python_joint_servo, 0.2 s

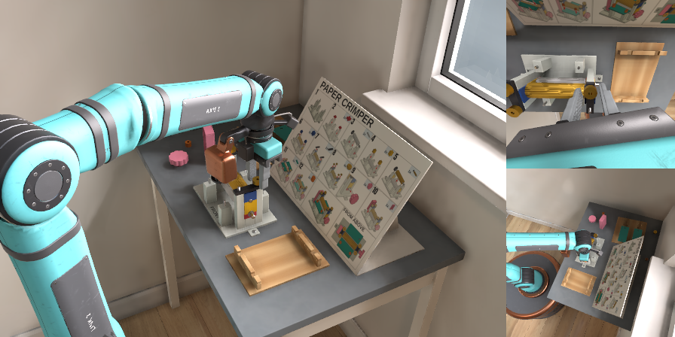R joints -12 -9 117 0 71 -165, 541 100 138, 0 0 -100, -5 -100 0, 31. Camera -136 -617 903, 54 59 -60, 73 -68 0
arm.servo_j([-0.205, -0.153, 2.047, -0.001, 1.247, -2.886])
arm.gripper.move(0.031)

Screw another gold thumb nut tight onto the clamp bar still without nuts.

arm.servo_j([-0.203, -0.154, 2.048, 0.002, 1.246, -2.981])
